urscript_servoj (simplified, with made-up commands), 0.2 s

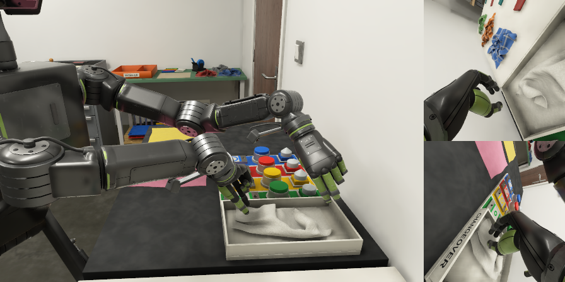R joints 83 -9 -92 48 -70 49 93, 550 206 62, 47 20 -86, -53 84 -9, 12, tips 15 33 125, 24 60 125, 6 61 125, -10 40 66, -21 39 60. L joints 68 23 -31 52 53 -67 -60, 727 271 122, 41 27 -87, -54 84 1, 25, tips 15 -27 125, 24 -66 125, 6 -67 125, -10 -40 66, -21 -39 59. Torso joints 395. Base. Camera 804 -361 494, -48 79 -38, 86 51 -2
right: servoj([1.4552, -0.1583, -1.6009, 0.8391, -1.2226, 0.8613, 1.6311])
right: rq_move(223)
right: set_thumb([0.015, 0.033, 0.125])
right: set_index([0.024, 0.060, 0.125])
right: set_middle([0.006, 0.061, 0.125])
right: set_ring([-0.010, 0.040, 0.066])
right: set_little([-0.021, 0.039, 0.060])
left: servoj([1.1786, 0.4096, -0.5381, 0.9084, 0.9183, -1.1609, -1.0497])
left: rq_move(190)
left: set_thumb([0.015, -0.027, 0.125])
left: set_index([0.024, -0.066, 0.125])
left: set_middle([0.006, -0.067, 0.125])
left: set_ring([-0.010, -0.040, 0.066])
left: set_little([-0.021, -0.039, 0.059])
set_torso([0.395])
set_base([0.000, 0.000, 0.0000])

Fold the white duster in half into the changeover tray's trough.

right: servoj([1.4487, -0.1894, -1.6130, 0.8021, -1.2326, 0.8629, 1.6155])
right: rq_move(222)
right: set_thumb([0.015, 0.034, 0.124])
right: set_index([0.024, 0.061, 0.125])
left: set_thumb([0.014, -0.026, 0.125])
left: set_middle([0.006, -0.066, 0.125])
left: set_little([-0.022, -0.040, 0.058])
set_base([0.000, 0.000, -0.0001])
